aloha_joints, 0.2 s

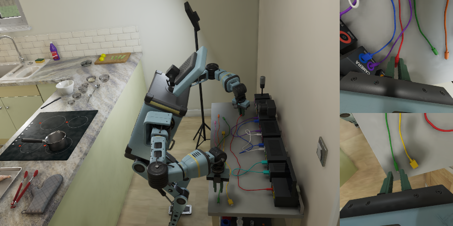R joints 108 89 -85 125 81 -91 131, 364 -457 74, -2 -13 -99, 100 -9 -1, 20. L joints 121 42 -97 102 84 -88 113, 528 231 85, 8 12 -99, -80 60 1, 11. Torso joints 396. Base. Camera 412 -1521 1239, -19 83 -53, 98 14 -13
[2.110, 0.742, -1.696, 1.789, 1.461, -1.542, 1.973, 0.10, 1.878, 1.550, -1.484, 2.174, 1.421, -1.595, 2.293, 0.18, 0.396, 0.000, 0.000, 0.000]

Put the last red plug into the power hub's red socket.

[2.103, 0.601, -1.690, 1.717, 1.464, -1.503, 1.766, 0.00, 1.879, 1.551, -1.483, 2.174, 1.421, -1.595, 2.292, 0.18, 0.396, 0.000, 0.000, 0.000]
